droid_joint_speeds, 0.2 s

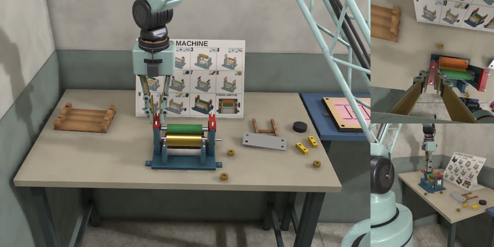R joints 45 37 101 0 42 45, 576 -548 964, 0 0 -100, -100 0 0, 19. Torso joints 98. Base. Camera 468 509 1627, 1 -84 -55, -100 -2 1

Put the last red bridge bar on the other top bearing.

[0.00, 0.00, 0.00, 0.00, 0.00, 0.01, 0.81, 0.000, 0.000, 0.000, 0.00]
